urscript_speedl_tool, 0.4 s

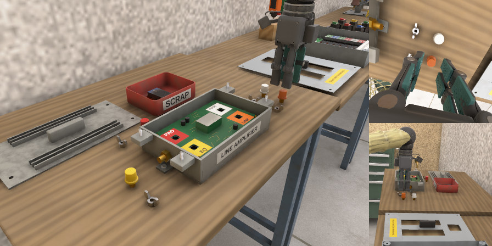R 248 279 668, -1 100 0, 67 1 75, 35. Camera 352, -1 52 85, 100 1 0

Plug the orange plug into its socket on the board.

speedl(in_tool([-0.002, 0.004, 0.002, 0.00, -0.01, 0.02]), a=5)
rq_move(174)
